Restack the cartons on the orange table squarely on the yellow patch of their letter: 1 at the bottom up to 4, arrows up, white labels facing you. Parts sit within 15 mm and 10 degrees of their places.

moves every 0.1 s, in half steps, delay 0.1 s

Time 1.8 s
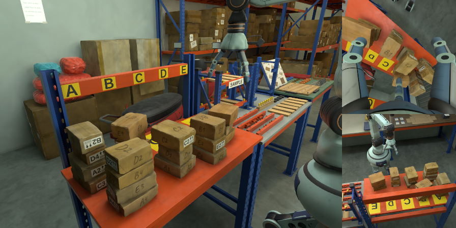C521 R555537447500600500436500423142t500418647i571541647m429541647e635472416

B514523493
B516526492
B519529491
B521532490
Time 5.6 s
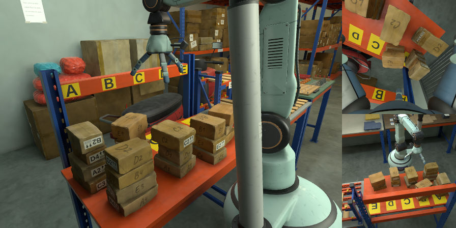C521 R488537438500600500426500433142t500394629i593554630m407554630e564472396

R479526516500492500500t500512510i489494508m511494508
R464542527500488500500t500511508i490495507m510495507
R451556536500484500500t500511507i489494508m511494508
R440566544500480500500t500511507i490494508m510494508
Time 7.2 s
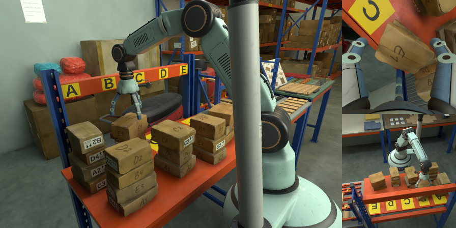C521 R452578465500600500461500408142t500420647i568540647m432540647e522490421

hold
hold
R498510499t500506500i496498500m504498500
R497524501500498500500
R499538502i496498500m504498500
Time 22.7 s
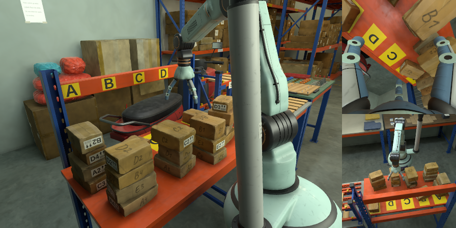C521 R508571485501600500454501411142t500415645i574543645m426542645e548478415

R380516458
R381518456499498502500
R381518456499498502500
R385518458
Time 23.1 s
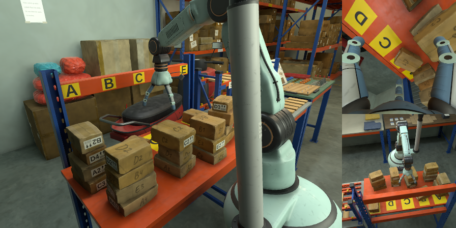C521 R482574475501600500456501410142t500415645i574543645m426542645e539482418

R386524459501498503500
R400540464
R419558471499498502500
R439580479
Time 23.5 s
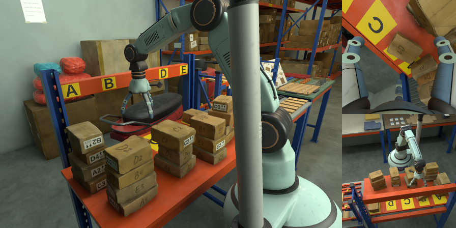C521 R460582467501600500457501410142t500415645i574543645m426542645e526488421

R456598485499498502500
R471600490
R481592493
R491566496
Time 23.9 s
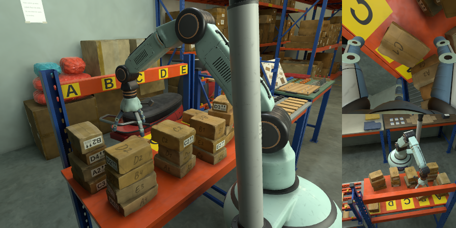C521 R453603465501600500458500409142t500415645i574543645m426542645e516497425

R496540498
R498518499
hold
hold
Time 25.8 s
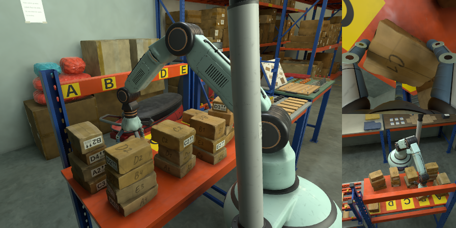C521 R452620464500600500454500411125t500428647i562535647m441534647e510504429

Ri486493502
hold
R500498500m513492501
R501484503500504500500
R504468506500510500500
R511450514500524500500
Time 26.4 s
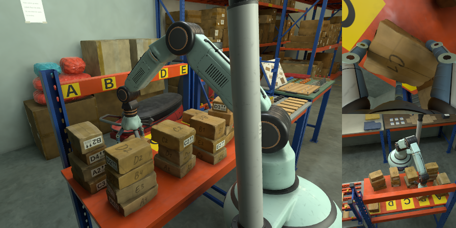C521 R452617465500600500451500413124t500428648i561535647m441534647e511503428

R520440523500540500500
R529442537500560500500
R535456546500576500500
R540474554500588500500
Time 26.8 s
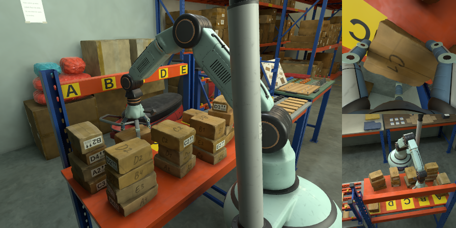C521 R458606472500600500419500442124t500428648i561536647m441534647e517498429

R543490557500594500500
R545502558500596500500
R545508558501598498500
R544516555501594498500
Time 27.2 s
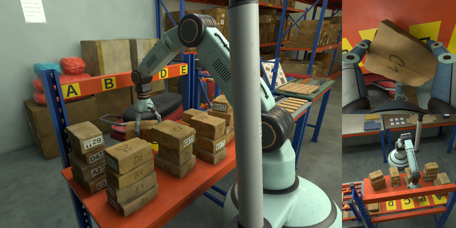C521 R468606485500600500401500511124t500428648i561536647m441534647e521498434

R542526554500590500500
R539540548502580501500i488492502
R529548537502562501500
R520548523500542500500
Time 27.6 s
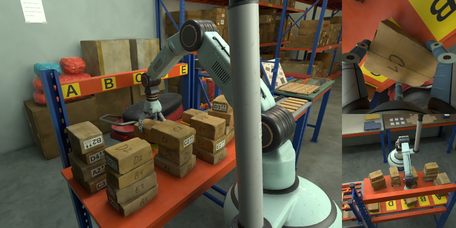C521 R476614495500600500424500565124t500428648i561535647m441533647e522503441

R510538512500522500500
R504524504502510501500
R502512501
R500504500
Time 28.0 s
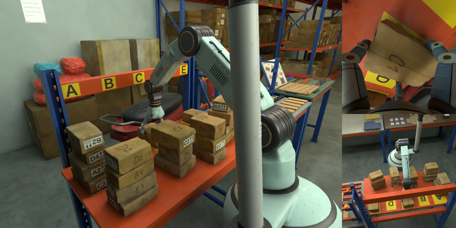C521 R477620497499600500432499573124t500428648i561535647m441533647e521506443

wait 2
Rt500504501i494496501m507496501
R501500498t500499500i500499500m501500500
R501488498t500498500i502501500m498501500
R501470498t500496500i503502500m497502500
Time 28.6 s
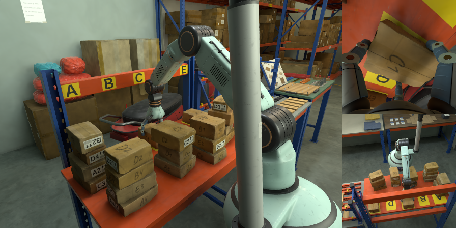C521 R477620497500600500432500573127t500427647i563535647m440534647e521505443

R503442495t500490499i509506500m489507500
R503420490t500489498i510506498m487508498
R506402483
R511390474498498499500t500497498m497502498
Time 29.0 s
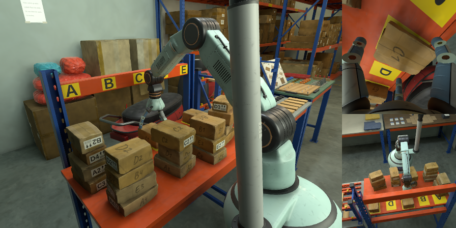C521 R478603495499600500432499573142t500415646i573542646m427542645e526497437

R515394461
R521408448501498498500
R527432433501496498500
R532454418498496499500
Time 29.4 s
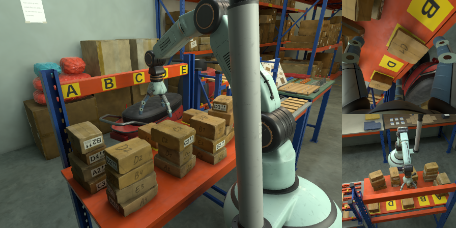C521 R483583483500600501430499572142t500414645i574542645m426542644e535485424

R539476403498496499500
R543492392498496499500
R545498386498494499500
R544498388
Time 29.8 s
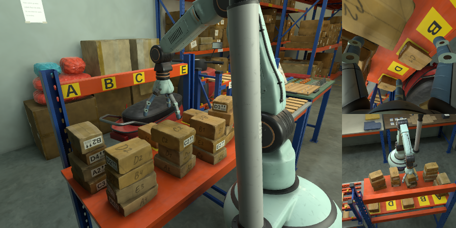C521 R492580461500600501428499569142t500414644i574542645m426542644e548476409

R540498402498496499500
R535500417498496499500
R523500440
R514500462498498499500
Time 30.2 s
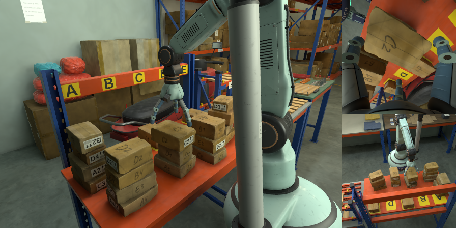C521 R500580442500600501426499567142t500414644i574542645m426542644e560472398

R507500481
hold
hold
hold
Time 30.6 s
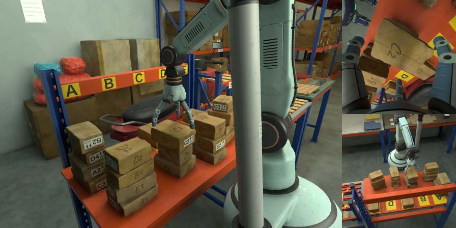C521 R501580440500600501426500567142t500414644i574542645m426542644e561472397

R504512497t500510502i495498502m502499502
R506526492
R506538492m503498502
R505546494t500504500i495497500m505497501
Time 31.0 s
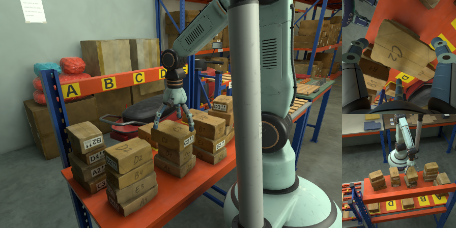C521 R502585439500600500426500567142t500424646i570541647m428541646e560472398

R504542497t500502500i496497500m505497500
R502530501t500502500i496497500m504498500
R500516500t500502500i496497500m504498500
Rt500502500i496498500m504498500
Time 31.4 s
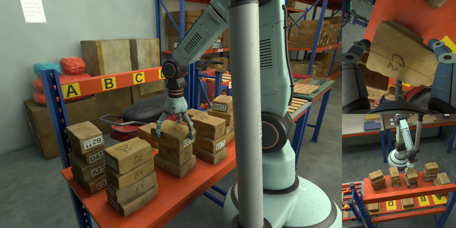C521 R502592439500600500426500567132t500427646i564537647m434538647e556473401

Rt500502500i496498500m504498500
Rt500502500i496498500m504498500
Rt500503500i501500500m500500499
Rt500503500i501501500m499500500
Rt500500501i497499501m503499501
Rt500503501i492496501m508495502
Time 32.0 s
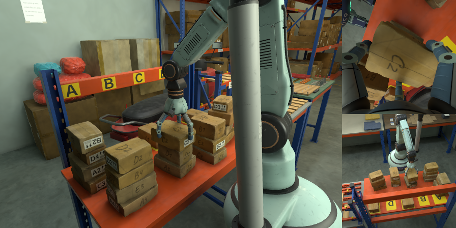C521 R502592438500600500426500567127t500431646i562536647m437536646e556473401

Rt500507502i487493502m513493503
Rt500508501i486492501m514492502
R499498502i487493502m513494502
R496492507m513494502
R493484519
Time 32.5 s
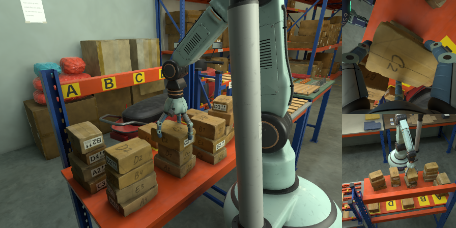C521 R502591439500600500426500567122t500431647i559533647m439534647e556473401

R484480541499502502500
R472478564500504500500
R460484590500504500500
R453492608500504500500
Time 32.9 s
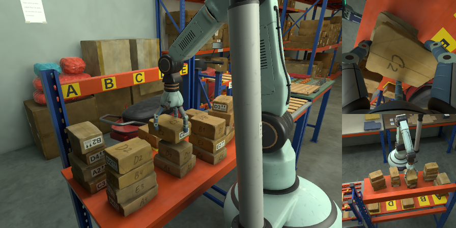C521 R496587452500600500427500568122t500431647i560533647m439534647e550475407

R450500618502506501500
R450508623502506501500
R450520618502506501500
R452534610
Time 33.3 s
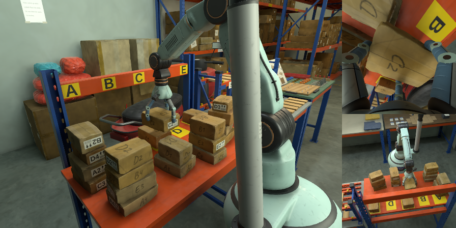C521 R485589478500600499430501571122t500431647i560533647m439534647e536485423

R461548592502504501500
R469556572
R480554546504502502500
R488546523
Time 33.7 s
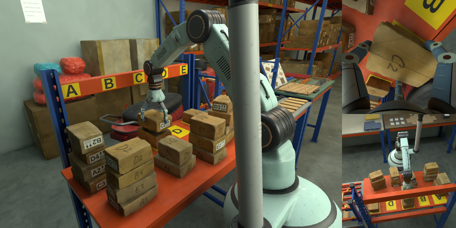C521 R478601495500600499432501573122t500431647i560533647m439534647e526497437

R496528509
R499512502
hold
hold
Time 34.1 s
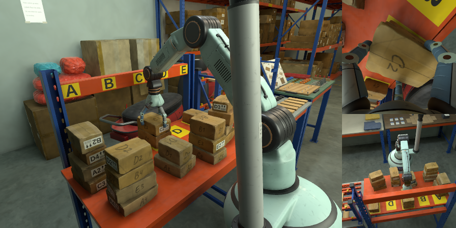C521 R477604496500600500432500573122t500431647i560533647m439534647e525499438

hold
Rt500508501i487495501
hold
R501506498t500506501i489496501m509495501
Rt500502501i496498501m503498501
R501502498t500499500i501500500m499500500
R501492498t500497500i503501501m498501501
R502478496t500495500i504502501m496502501
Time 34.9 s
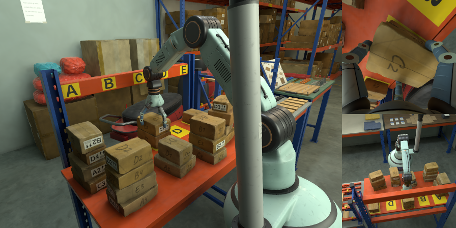C521 R477604496500600500432500573126t500430647i562535647m437535647e525498438

R506462487t500490500i507505500m492505500
R512456472m495503499
R520460450t500496499
R528468429498498499500
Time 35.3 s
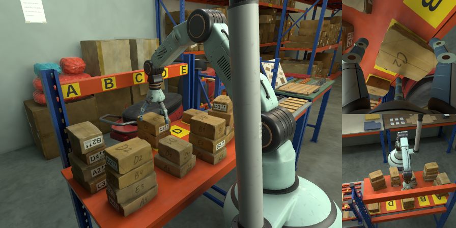C521 R480595490500600500432499573142t500421647i569539647m431539647e529492432

R537480411
R542494402500498500500
R543500396500496500500
R544504394
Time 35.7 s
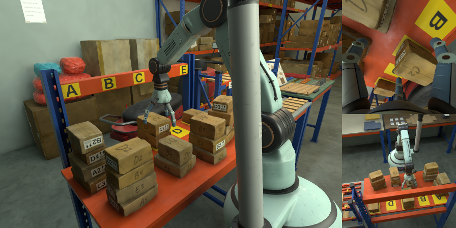C521 R489593469499600501430499571142t500421646i569540647m431539647e539481418

R543506396498496499500
R544508399
R539510408498498499500
R533510420498498499500
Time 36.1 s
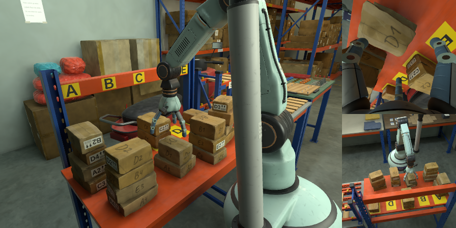C521 R498595447499600501429499570142t500421646i569540647m431539647e549475406

R524506443
R516504463
R506502483
hold
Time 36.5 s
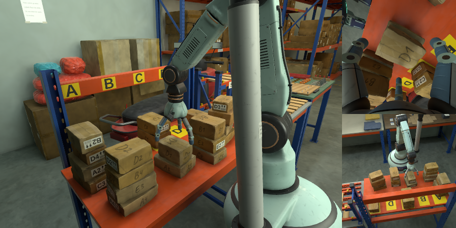C521 R502596438500600501428499570142t500421646i569540647m431539647e554474402

R500500500
hold
R500502500t500504500i496498500m505498500
R504512497500498500500t500506500
R505522494i496498500m504498500
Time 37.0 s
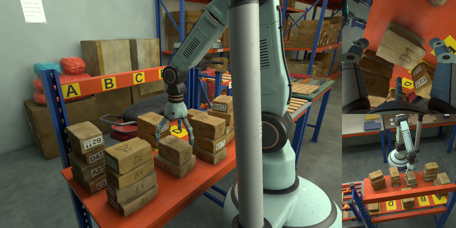C521 R503597438500600500428500569134t500425647i566538647m435537647e553474403

R505536494500498500500t500503500i496498500m504498500
R504546496500498500500t500502500m504498500
R504542497t500502500i497498500m504498500
R500530500t500503500i497498500m504498500
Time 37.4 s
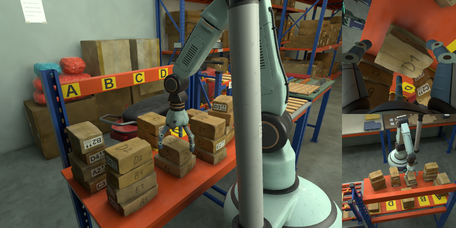C521 R504606437500600500427500568125t500429647i562535647m440535647e548476406

R500516500t500503500i497498500m504498500
Rt500503500i497498500m504497500
Rt500503500i497498500m504497500
R500500500t500503500i497498500m504497500
Rt500503500i497498500m504498500
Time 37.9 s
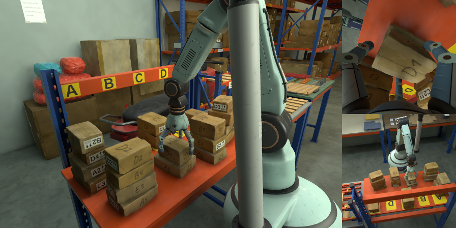C521 R504608437500600500427500568115t500433647i558533647m445532647e547476408

Rt500503500i497498500m504498500
Rt500503500i497498500m504498500
Rt500504500i496498500m504498500
Rt500498500m504498500
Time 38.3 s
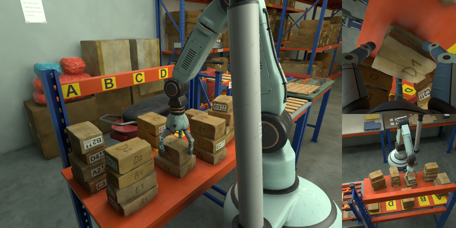C521 R504608437500600500427500568106t500437647i554531647m450529647e546476408

Ri496498500m504497500
Ri496498500m499500500
Rm499501500
Rt500505500i498499500m503499500
Rt500509500i494497500m509496500
